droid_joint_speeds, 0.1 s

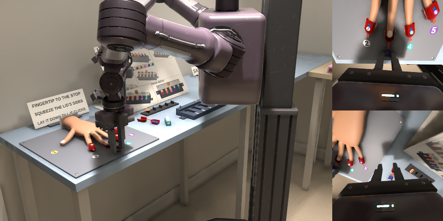R joints 126 21 -118 112 -66 26 -4, 423 -62 106, 0 0 -100, 4 -100 0, 30. L joints 120 45 -126 127 -67 8 -53, 381 183 30, 0 0 -100, -64 -77 0, 20. Torso joints 621. Base. Camera 93 1110 493, 13 -93 -34, -99 -13 -3

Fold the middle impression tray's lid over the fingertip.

[0.00, 0.00, 0.00, 0.00, 0.00, 0.00, 0.00, 0.73, 0.10, -0.02, 0.10, -0.04, -0.10, 0.17, 0.00, 0.83, 0.000, 0.000, 0.000, 0.00]
